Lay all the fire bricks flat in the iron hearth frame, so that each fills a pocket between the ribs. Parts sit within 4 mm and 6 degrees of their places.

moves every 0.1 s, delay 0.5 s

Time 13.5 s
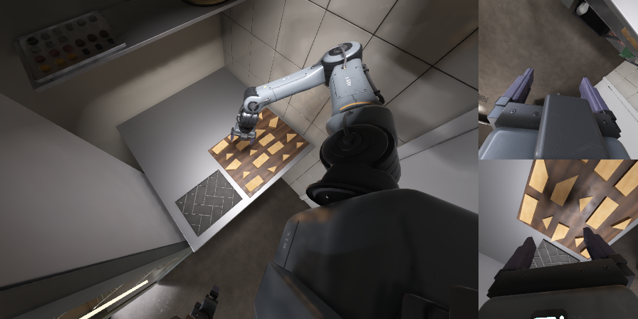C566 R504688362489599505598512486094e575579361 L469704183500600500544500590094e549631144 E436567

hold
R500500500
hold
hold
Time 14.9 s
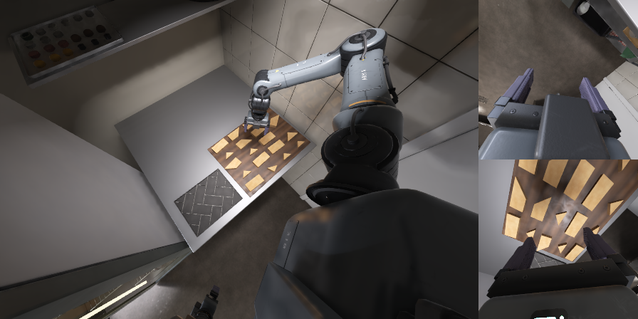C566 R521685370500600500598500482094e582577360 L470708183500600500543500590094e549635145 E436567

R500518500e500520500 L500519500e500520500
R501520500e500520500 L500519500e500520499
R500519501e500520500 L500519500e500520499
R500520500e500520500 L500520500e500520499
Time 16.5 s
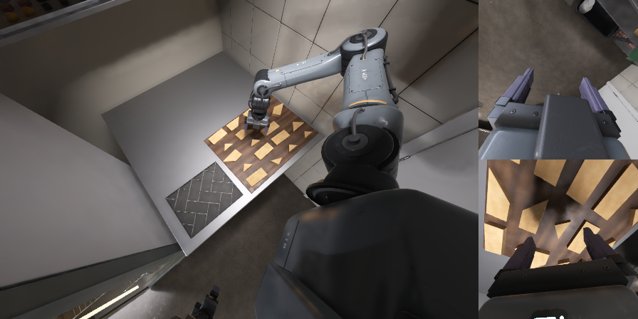C567 R524680368500600500598500481094e585570357 L470703181500600500545500589094e549629142 E436567

R530510466500530500468
R534511461500534500500
R535512460500535500500
R534512461500535500500
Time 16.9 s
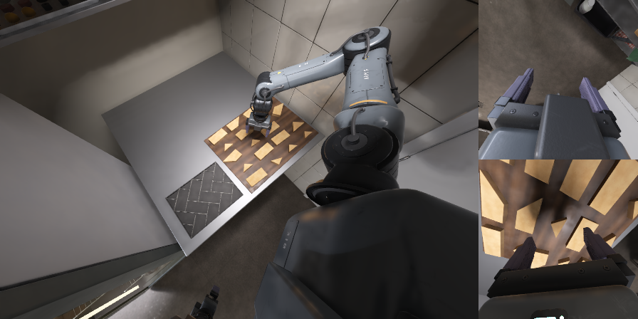C567 R526681365500600500596500471090e586570356 L470703181500600500545500589094e549629142 E436567

R531510464500533500500
R526508470499527500500
R519506478499519500500
R511504487500511500500e504501498
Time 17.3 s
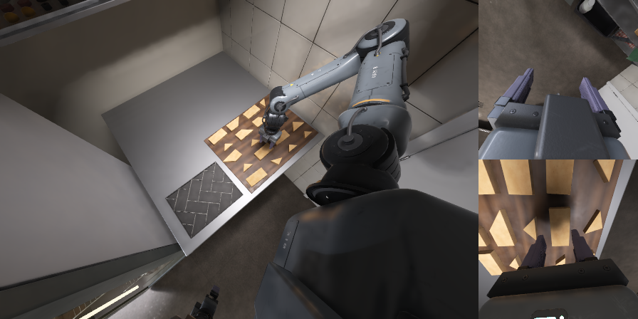C567 R540685349500600500572500431051e592565354 L470703181500600500545500589094e549629142 E436567

R505502493500506500500
R502501498
hold
hold
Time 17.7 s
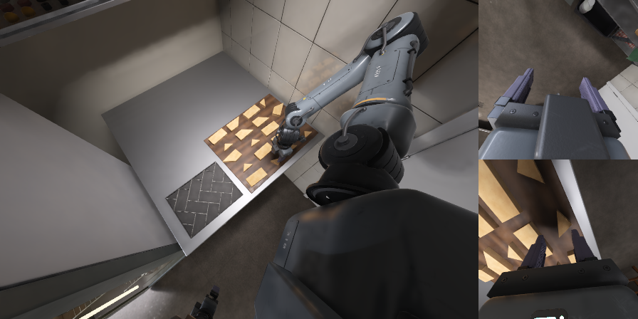C567 R552690334500600500535500406051e596561352 L470703181500600500545500589094e549629142 E436567

hold
hold
R500503501500499500500
R501507502
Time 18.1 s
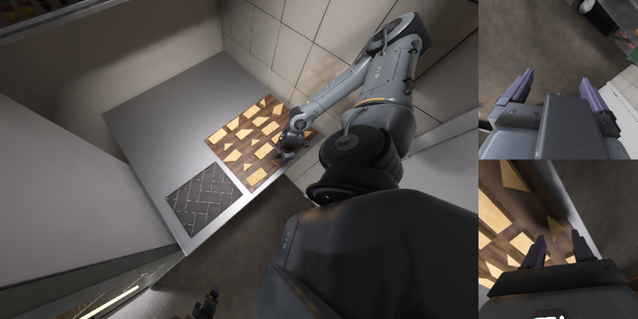C567 R554690332500600500527500404051e597561351 L470702181500600500545500589094e549629142 E436567

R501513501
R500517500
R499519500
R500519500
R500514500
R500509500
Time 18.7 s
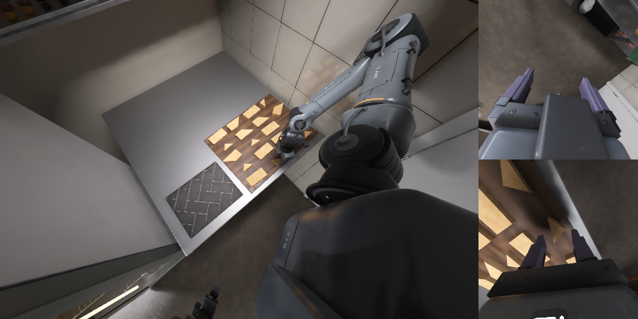C567 R554691332500600500528500404051e597562351 L470702181500600500545500589094e549629142 E436567

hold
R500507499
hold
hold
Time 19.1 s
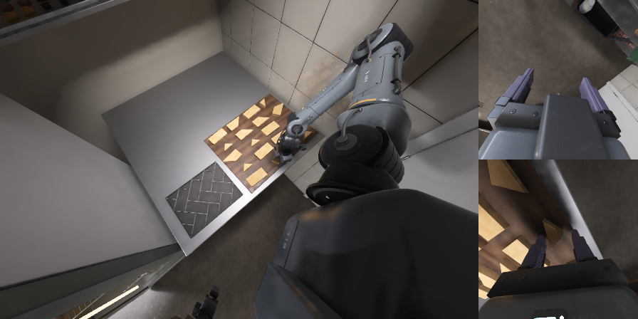C567 R554700332500600500528500404051e593567353 L470702181500600500545500589094e549629142 E436567

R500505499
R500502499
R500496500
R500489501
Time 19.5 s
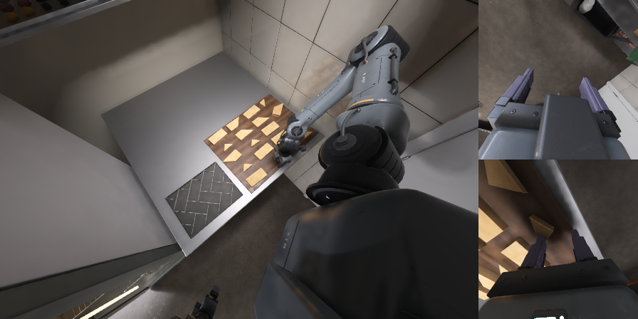C567 R554700332500600501528501404050e592568353 L470703182500600500545500589094e549629142 E436567

R502485504499499500500
R503487507499498500500
R504493509500497500500
R503498511500497500500
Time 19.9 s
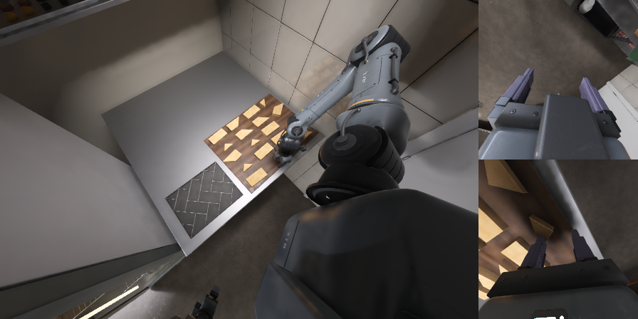C567 R554700332500600501528501404051e593568353 L470702181500600500545500589094e549629142 E436567

R504501510500497500500
R503501508
R503501505500499500500
hold
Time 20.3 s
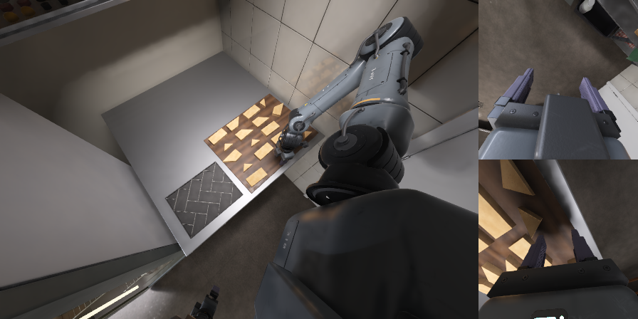C567 R555695334500600500530500405051e595563352 L470702181500600500545500589094e549629142 E436567

R500500501
hold
hold
hold
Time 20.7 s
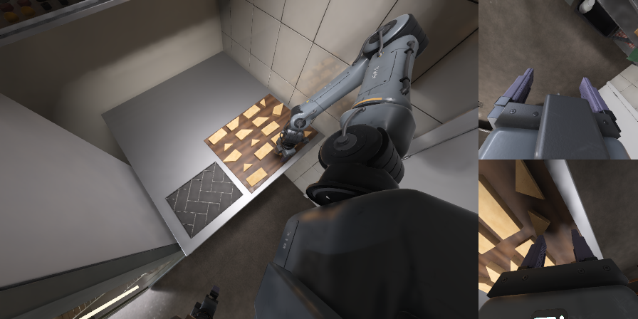C567 R557695338500600500534500406051e596562351 L470702181500600500545500589094e549629142 E436567

hold
R501500503
R502500507
R505500514
R506501520500501500500
R505507517
R503513511
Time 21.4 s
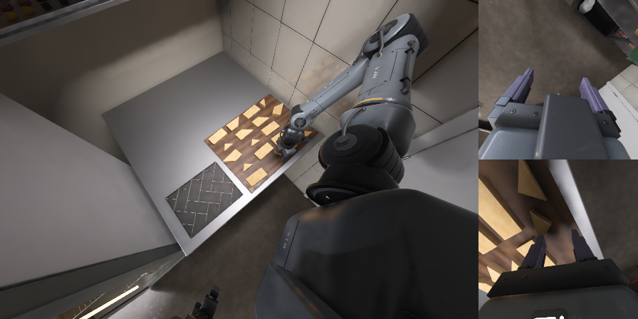C567 R557695339500600500534500406051e596561351 L470702181500600500545500589094e549629142 E436567

R501516504
R500515501
R501509500
hold
